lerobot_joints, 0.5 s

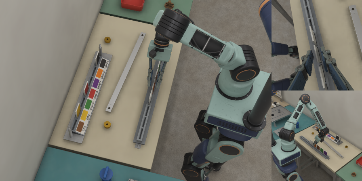R joints -27 48 -53 131 73 69 3, 352 19 928, -5 49 -87, 100 9 0, 23. Torso joints 434. Base. Camera 122 1053 2585, 15 -50 -85, -94 -33 3
{"j1.pos": -26.9, "j2.pos": 48.5, "j3.pos": -53.5, "j4.pos": 130.7, "j5.pos": 72.8, "j6.pos": 69.4, "j7.pos": 3.0, "grip.pos": 17, "t1.pos": 434.5, "forward.pos": 0.0, "left.pos": 0.0, "turn_left.pos": 0.0}

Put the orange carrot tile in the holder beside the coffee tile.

{"j1.pos": -26.4, "j2.pos": 49.0, "j3.pos": -52.8, "j4.pos": 130.6, "j5.pos": 73.4, "j6.pos": 69.1, "j7.pos": 2.4, "grip.pos": 0, "t1.pos": 434.5, "forward.pos": 0.1, "left.pos": -0.1, "turn_left.pos": 0.0}
